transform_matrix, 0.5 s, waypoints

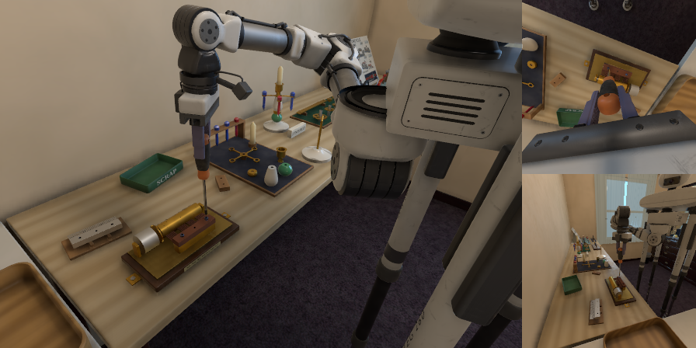R 558 -38 1049, 2 1 -100, -22 98 1, 31. Base. Camera 277 458 1348, 25 -81 -54, -95 -32 5
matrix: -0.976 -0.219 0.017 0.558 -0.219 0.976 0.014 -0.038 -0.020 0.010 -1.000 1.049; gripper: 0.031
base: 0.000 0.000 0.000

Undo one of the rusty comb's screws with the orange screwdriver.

matrix: -0.672 0.741 0.012 0.562 0.741 0.672 0.014 -0.030 0.002 0.018 -1.000 1.058; gripper: 0.001
